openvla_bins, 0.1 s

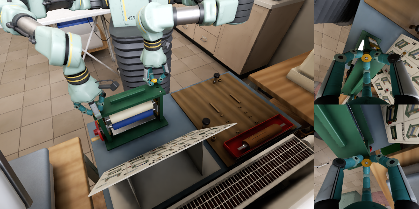R -210 26 551, 2 65 76, -46 68 -57, 20, tips 0 -18 146, 15 8 146, -16 9 146. L -12 -99 655, 2 66 75, 99 7 -9, 20, tips 0 17 146, 16 -9 146, -16 -8 146. Base. Camera 1369, -2 -66 -75

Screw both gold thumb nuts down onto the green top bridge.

128 128 128 129 157 162 9 128 129 128 126 127 127 130 127 127 128 128 128 128 156 162 8 128 127 128 127 129 127 130 129 127 128 128 128
